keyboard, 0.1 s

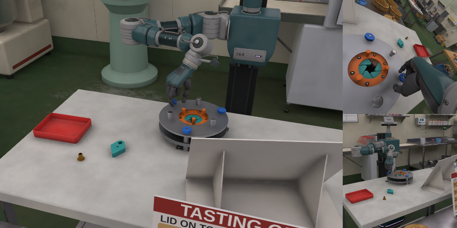R 40 626 1107, 0 100 0, -82 0 -57, 22, tips 14 23 124, 15 75 126, 6 43 74, -10 40 66, -21 39 59. Base. Camera 718, 1 52 85, 100 -2 0

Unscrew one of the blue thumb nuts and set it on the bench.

> a8 w2 x3
